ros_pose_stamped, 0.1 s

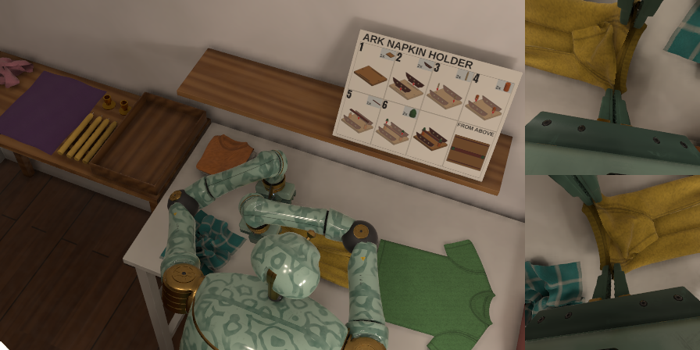R 450 144 62, 18 -7 -98, -1 -100 7, 7. L 565 146 65, -5 -16 -99, -1 99 -16, 2. Base. Camera -483 -244 1648, 57 24 -78, 40 -92 1
right_pose: {position: {x: 0.4501, y: 0.1436, z: 0.0617}, orientation: {x: 0.995, y: -0.003, z: 0.090, w: 0.036}}
right_gripper: {position: 0.0074}
left_pose: {position: {x: 0.5649, y: 0.1455, z: 0.0647}, orientation: {x: 0.002, y: -0.997, z: 0.078, w: 0.026}}
left_gripper: {position: 0.0022}
base: {forward: 0.0000, left: 0.0000, turn_left: 0.000}

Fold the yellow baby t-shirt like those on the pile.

right_pose: {position: {x: 0.4497, y: 0.1418, z: 0.0642}, orientation: {x: 0.995, y: -0.001, z: 0.091, w: 0.034}}
right_gripper: {position: 0.0073}
left_pose: {position: {x: 0.5649, y: 0.1433, z: 0.0672}, orientation: {x: 0.002, y: -0.997, z: 0.075, w: 0.026}}
left_gripper: {position: 0.0014}
base: {forward: 0.0001, left: 0.0000, turn_left: 0.000}
